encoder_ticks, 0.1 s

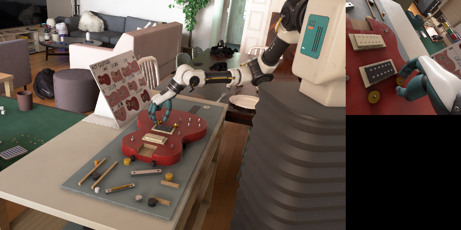R joints -11 40 102 39 -51 -1, 404 -413 74, 0 -2 -100, 99 15 0, 27, tips 14 26 124, 24 68 125, 7 68 125, -10 41 65, -22 39 59. Torso joints 444. Base. Camera 611 739 604, -20 -90 -40, -98 18 9
1928,2506,3204,2491,1462,2035,27,14,26,124,24,68,125,7,68,125,-10,41,65,-22,39,59,444,0,0,2048

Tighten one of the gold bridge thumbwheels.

1975,2565,3143,2761,1422,1697,27,15,26,124,24,68,125,7,68,125,-10,41,66,-21,39,59,444,0,0,2048
